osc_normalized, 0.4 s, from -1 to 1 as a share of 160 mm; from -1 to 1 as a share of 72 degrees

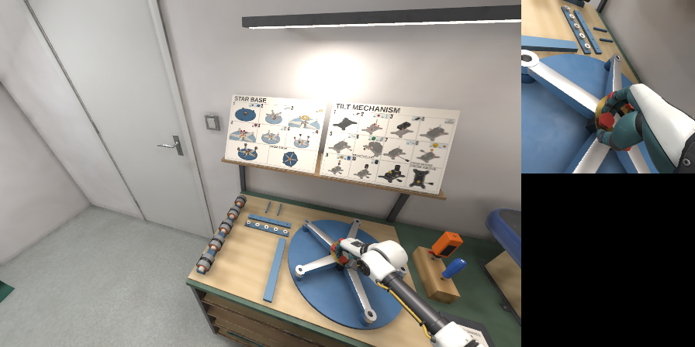R 391 -435 108, 0 0 -100, 100 10 0, 29, tips 15 25 124, 24 69 125, 7 69 126, -10 40 66, -21 39 59. Base. Head -13 35. Camera 76 -25 817, 80 -18 -58, -22 -98 0

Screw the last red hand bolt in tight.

[0.000, -0.012, 0.001, -0.010, 0.001, 0.446, 0.40, 0.000, 0.000, 0.000, 0.000, 0.000, 0.000, 0.000, 0.000, 0.000, 0.000, 0.000, 0.000, 0.000, 0.000, 0.000, 0.000, 0.000, 0.000, 0.000, 0.000]
